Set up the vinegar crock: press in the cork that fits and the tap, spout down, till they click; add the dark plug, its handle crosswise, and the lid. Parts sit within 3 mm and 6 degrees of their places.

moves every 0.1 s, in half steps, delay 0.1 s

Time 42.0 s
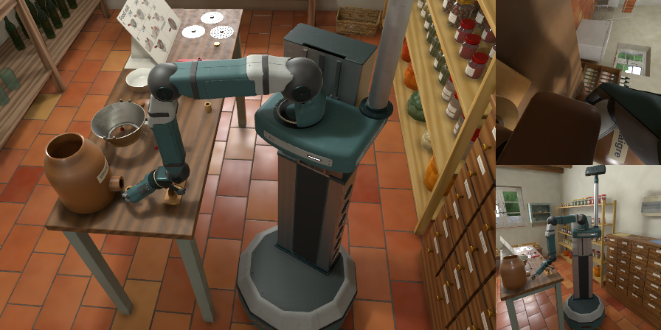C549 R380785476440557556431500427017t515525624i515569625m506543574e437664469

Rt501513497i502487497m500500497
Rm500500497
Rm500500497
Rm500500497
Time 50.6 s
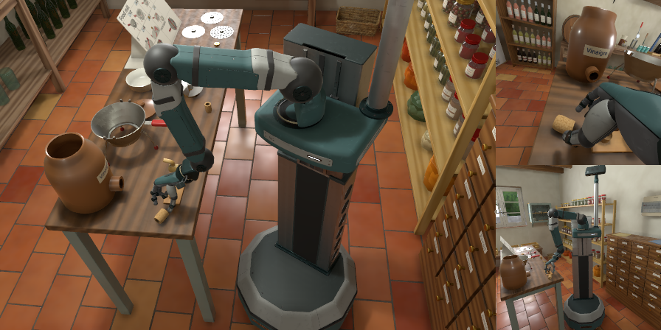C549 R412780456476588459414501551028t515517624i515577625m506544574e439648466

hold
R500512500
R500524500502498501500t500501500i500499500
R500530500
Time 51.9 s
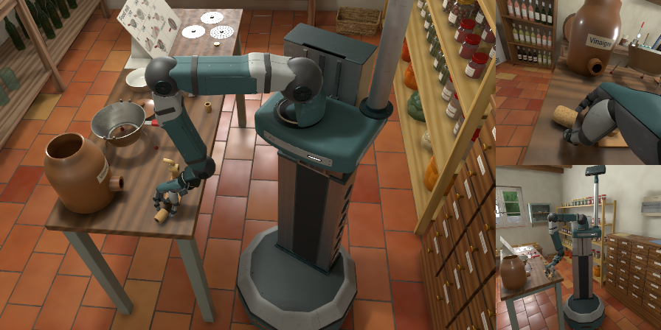C549 R412788456476588460414500551020t515522625i515571625m506544575e438656466

Rt500505500i500495500
Rt500502499i500497499
Rt500507498i501492498m500500498
Rt501511497i502488497m500500497
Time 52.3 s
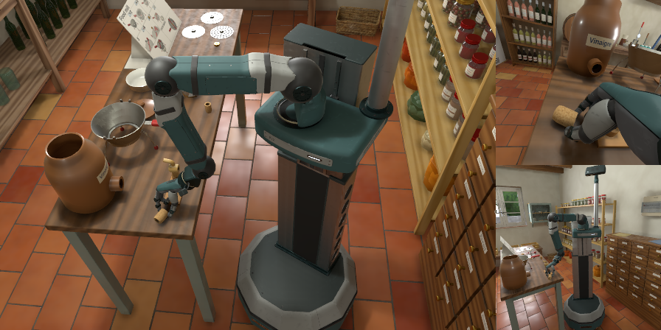C549 R412788456476588460414500551017t515524624i515569625m506544575e438656466

Rt501513497i502488497m500500497
Rt501513497i502487497m500500497
Rm500500497
Rm500500497
Rm500500497
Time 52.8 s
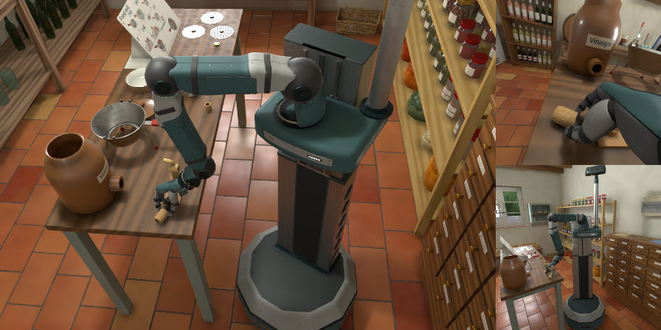C549 R412788456476588460414500551015t515525624i516568625m507544569e438656466

hold
R500498500i501488497m500500497
R500486500
R497474501m500500497
R492468502495506497500
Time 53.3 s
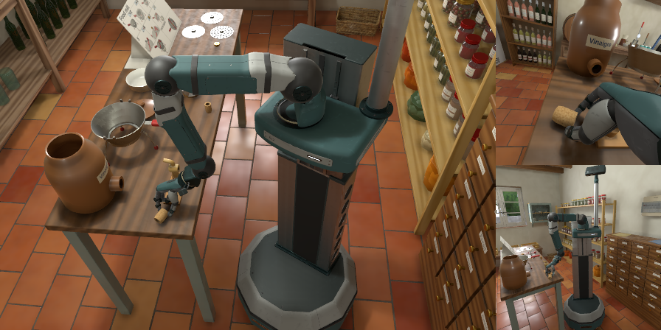C549 R412787456476588460414500551015t515525624i515568625m507544566e438655466

R480464502487514490500
R464458509481524482500m500501498
R449452519476534474500
R444456532473544470500
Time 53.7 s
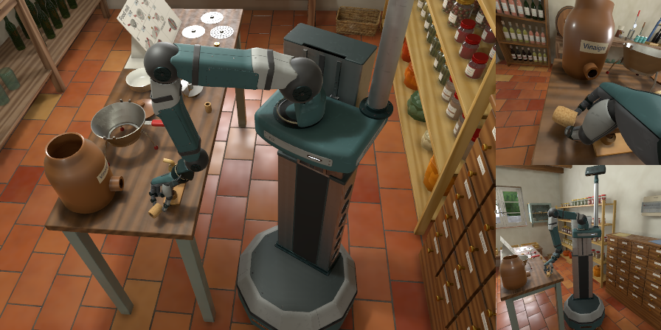C549 R406778458479586453422514561016t515525624i515568625m507544563e441641467

R441466544471552471500
R444480555471556474500
R453496560474558478500
R462512564475560483500
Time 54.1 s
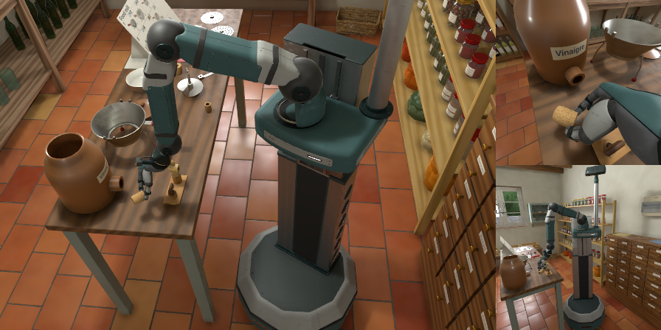C549 R394772466475579444455542579016t515526624i515568625m507545562e443634473

R471522562477560489500
R480524553479554492500
R487522541483546497500
R492514525488534500500
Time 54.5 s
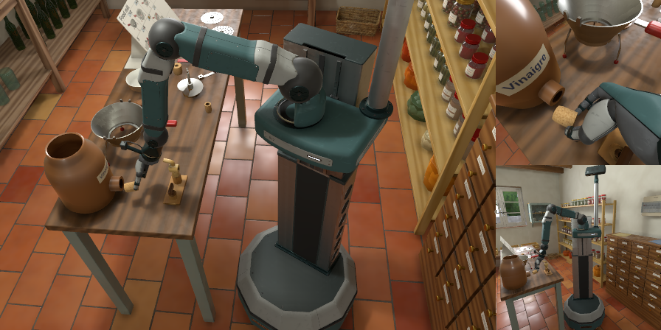C549 R388776477460573444490557582016t515526624i515568625m507545562e442638478

R496508514491522499500
R499504506496512500500
hold
hold
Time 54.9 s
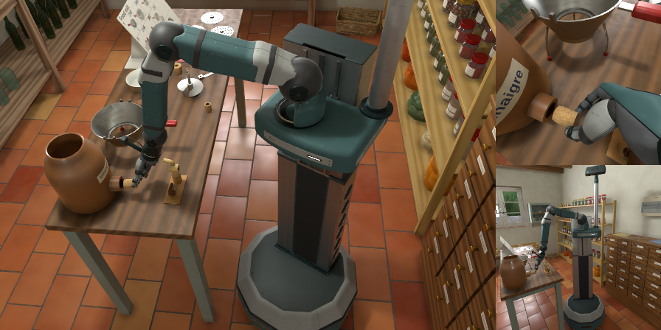C549 R386778480450569448505562578016t515526624i515568625m507545562e442641480

hold
R496498500502498501500
R490498501502496501500
R487498502
R487498502
